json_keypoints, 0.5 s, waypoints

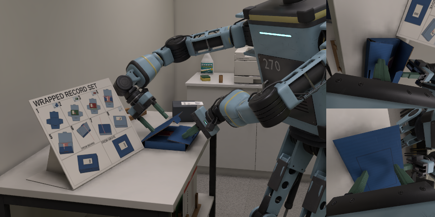R 440 -324 70, -55 46 -70, -52 46 72, 73. L 384 -193 45, 56 -56 -61, 43 -43 79, 0. Base. Camera 1131 1269 564, -40 -89 -24, -91 41 -1
{"right": {"points": [505.3, -379.6, 153.9, 463.9, -345.9, 36.8, 415.3, -302.7, 103.2]}, "left": {"points": [316.5, -125.9, 117.9, 388.2, -197.5, 52.9, 379.7, -188.8, 37.0]}, "base": [0.0, 0.0, 0.000]}

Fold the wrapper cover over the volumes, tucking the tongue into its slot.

{"right": {"points": [501.5, -374.6, 149.4, 457.4, -338.6, 34.7, 411.2, -298.4, 100.0]}, "left": {"points": [317.4, -126.7, 112.3, 388.6, -197.7, 46.1, 379.9, -188.9, 30.4]}, "base": [-0.2, 0.1, 0.000]}
